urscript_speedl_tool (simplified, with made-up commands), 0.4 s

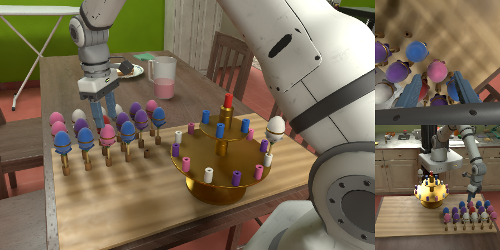R -193 363 654, 10 99 -3, -27 0 -96, 52. Base. Camera 535, 3 49 87, 100 -7 0

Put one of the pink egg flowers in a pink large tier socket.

speedl(in_tool([-0.008, 0.000, 0.070, -0.02, -0.02, 0.02]), a=5)
rq_move(135)
set_base([0.000, 0.000, 0.000])
